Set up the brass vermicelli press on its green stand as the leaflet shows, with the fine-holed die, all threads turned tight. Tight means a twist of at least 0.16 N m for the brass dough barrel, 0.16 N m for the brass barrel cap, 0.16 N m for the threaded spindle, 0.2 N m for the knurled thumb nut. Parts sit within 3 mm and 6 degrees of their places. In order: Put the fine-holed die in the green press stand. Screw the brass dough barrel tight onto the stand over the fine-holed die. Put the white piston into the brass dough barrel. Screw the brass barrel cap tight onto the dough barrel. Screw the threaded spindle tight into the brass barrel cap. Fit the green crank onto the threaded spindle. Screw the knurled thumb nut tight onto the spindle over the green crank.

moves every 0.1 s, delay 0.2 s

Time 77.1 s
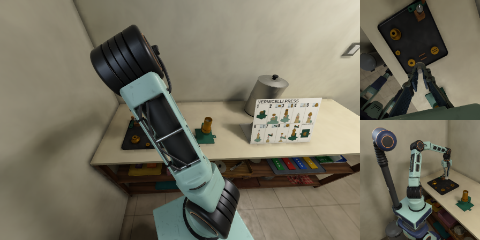C545 R476622385500600500520500598014e482517303 E478545

R561488496e521490498
R561489496e520492499
R561489496e521494501
R561490496
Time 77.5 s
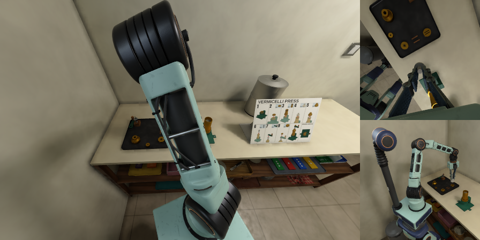C545 R506616383500600500520500598014e492512302 E478545

R561490495
R559492495
R554495495500501499500
R545498496
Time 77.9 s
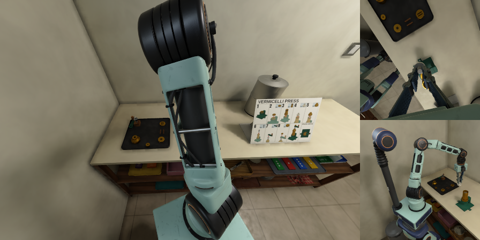C545 R529612380500600500520500598014e502510303 E478545

R531501497
R518503498
R507503499
R501501500500500500500
